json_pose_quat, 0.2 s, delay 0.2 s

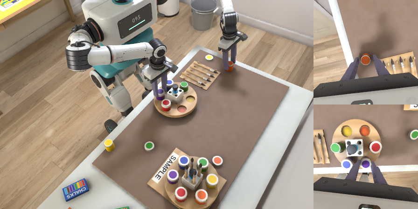R 396 -105 857, 0 0 -100, -3 -100 0, 42. L 500 304 808, 17 1 -99, 4 -100 -1, 55. Base. Camera 1004 -636 1790, -47 39 -79, 70 72 -6
{"right": {"position": [0.396, -0.105, 0.857], "rotation": [0.002, 1.000, -0.015, 0.000], "gripper": 0.042}, "left": {"position": [0.500, 0.304, 0.808], "rotation": [0.006, -0.996, -0.020, -0.085], "gripper": 0.055}, "base": [0.000, 0.000, 0.000]}

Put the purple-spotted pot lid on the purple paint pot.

{"right": {"position": [0.396, -0.105, 0.854], "rotation": [0.002, 1.000, -0.014, 0.000], "gripper": 0.052}, "left": {"position": [0.500, 0.304, 0.803], "rotation": [0.005, -0.996, -0.020, -0.086], "gripper": 0.015}}
